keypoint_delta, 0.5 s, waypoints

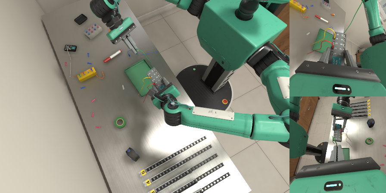R -68 647 473, 53 72 -46, -73 11 -67, 2. L 37 758 364, -21 51 83, 78 -43 46, 49. Base. Camera 988, -4 93 37, 100 4 0

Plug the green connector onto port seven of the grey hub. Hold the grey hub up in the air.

R477517511524465487530475499 L500500500492504496508495505
